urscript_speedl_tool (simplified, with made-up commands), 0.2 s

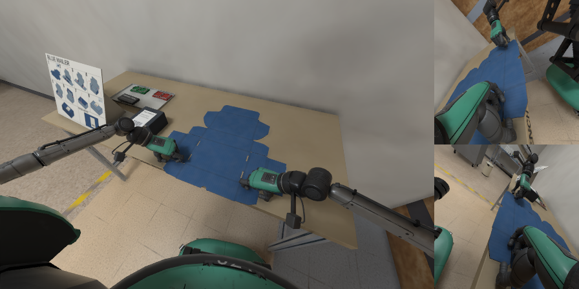R 118 511 196, -8 100 5, -85 -9 52, 21, tips 17 21 107, 17 70 108, 6 43 75, -10 40 66, -21 39 60. L -195 512 327, 8 100 0, -100 8 5, 22, tips 15 -20 107, 17 -71 108, 6 -44 75, -10 -40 67, -21 -39 59. Base. Head 10 45. Camera 1310, -1 77 63, 100 2 0

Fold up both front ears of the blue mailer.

right: speedl(in_tool([-0.066, -0.058, -0.005, 0.00, 0.01, -0.05]), a=5)
right: rq_move(239)
right: set_thumb([-0.001, 0.007, -0.003])
right: set_index([0.000, 0.000, 0.000])
right: set_middle([0.000, 0.000, 0.000])
right: set_ring([0.000, 0.000, 0.000])
right: set_little([0.000, 0.000, 0.000])
left: speedl(in_tool([0.025, -0.064, 0.002, -0.01, -0.02, -0.17]), a=5)
left: rq_move(238)
left: set_thumb([0.000, 0.000, 0.000])
left: set_index([0.000, 0.000, 0.000])
left: set_middle([0.000, 0.000, 0.000])
left: set_ring([0.000, 0.000, 0.000])
left: set_little([0.000, 0.000, 0.000])
set_base([0.000, 0.000, 0.00])
set_head([0.00, 0.00])
